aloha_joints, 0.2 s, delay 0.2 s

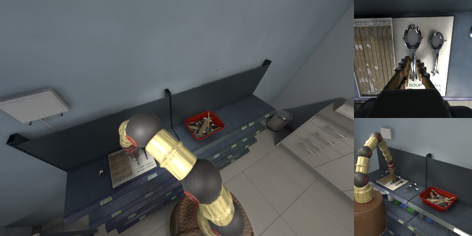R joints -42 35 26 88 -6 24 30, 509 420 43, 12 5 -99, 30 -95 -1, 20. Torso joints 447. Base. Camera 56 183 956, 65 -14 -75, -20 -98 1
[-0.738, 0.612, 0.453, 1.529, -0.102, 0.421, 0.520, 0.15, 0.447, 0.000, 0.000, 0.000]

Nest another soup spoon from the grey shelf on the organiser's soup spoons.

[-0.737, 0.611, 0.452, 1.528, -0.101, 0.426, 0.518, 0.23, 0.447, 0.000, 0.000, 0.000]
